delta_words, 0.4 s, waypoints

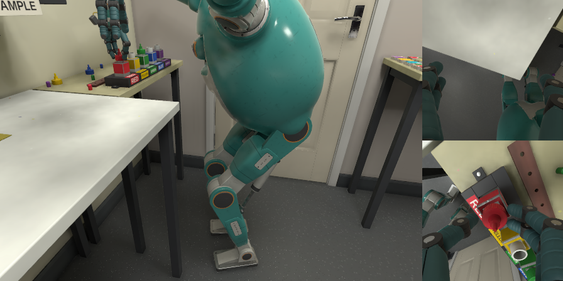R -330 150 957, 0 100 1, -76 0 65, 38, tips 0 -28 145, 12 28 147, -12 28 147. L -209 41 622, 0 100 0, -10 0 100, 126, tips 0 75 145, 12 -74 147, -12 -74 147. Base. Camera 1056, 0 46 89, 100 -1 0

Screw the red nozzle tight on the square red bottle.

R right 1 away 1 ccw 51 open 1t500500500i500500500m500500500 L right 0 B500500500
